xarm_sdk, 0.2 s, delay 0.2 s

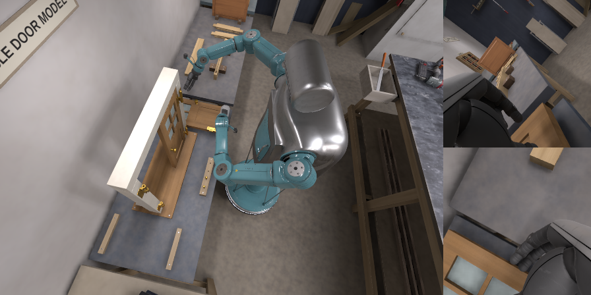R 570 -395 135, 47 70 -54, -5 -59 -81, 46, tips 15 16 124, 21 77 125, 4 78 125. L 322 -245 93, 10 -38 -92, 14 92 -37, 20, tips 15 -22 125, 15 -71 125, 6 -43 74. Base. Camera 365 484 1098, -4 -45 -89, -100 -6 7
right.set_servo_cartesian([569.5, -395.3, 134.6, -123.7, -13.9, -24.7])
right.set_gripper_position(407)
right.move_thumb(15.0, 16.3, 124.4)
right.move_index(21.2, 76.8, 125.4)
right.move_middle(4.1, 77.7, 125.3)
left.set_servo_cartesian([322.2, -244.7, 93.1, -158.1, 8.0, 174.8])
left.set_gripper_position(175)
left.move_thumb(15.0, -22.4, 124.6)
left.move_index(15.0, -71.3, 125.4)
left.move_middle(6.4, -43.1, 74.4)
base.move(0.0, 0.0, 0.0)

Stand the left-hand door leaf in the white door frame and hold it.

right.set_servo_cartesian([569.9, -391.4, 114.1, -122.7, -14.0, -24.9])
right.set_gripper_position(410)
right.move_thumb(15.0, 16.8, 124.3)
right.move_index(21.2, 77.3, 125.1)
right.move_middle(4.0, 77.1, 125.3)
left.set_servo_cartesian([321.1, -245.0, 60.1, -158.0, 8.1, 174.9])
left.set_gripper_position(176)
left.move_thumb(14.7, -22.4, 124.4)
left.move_index(14.5, -71.8, 125.2)
left.move_middle(6.3, -43.1, 74.5)
